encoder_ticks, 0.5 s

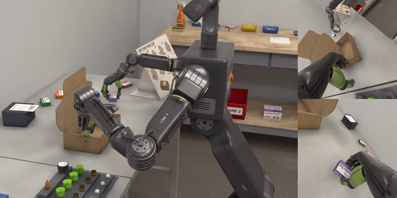R joints 37 53 -33 91 66 -61 -8, 544 -324 905, 2 0 -100, 89 46 2, 36, tips 16 16 125, 21 68 126, 4 67 126, -13 65 122, -28 63 109. L joints 29 58 -19 114 89 -79 -47, 422 250 977, 18 2 -98, -19 98 -2, 52, tips 15 -13 124, 21 -81 125, 4 -80 125, -12 -81 121, -28 -83 109. Torso joints 450. Base. Camera -196 1616 1704, 25 -90 -36, -96 -27 1
2468,2654,1676,3081,2795,1349,1952,36,16,16,125,21,68,126,4,67,126,-13,65,122,-28,63,109,2377,2709,1830,3344,3061,1152,1508,52,15,-13,124,21,-81,125,4,-80,125,-12,-81,121,-28,-83,109,450,0,0,2048

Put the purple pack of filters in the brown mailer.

2506,2627,1658,3104,2908,1285,1775,22,16,41,119,21,55,122,4,60,123,-12,62,121,-28,62,109,2377,2709,1830,3344,3061,1152,1508,52,15,-13,124,21,-81,125,4,-80,125,-12,-81,121,-28,-82,109,450,0,0,2048
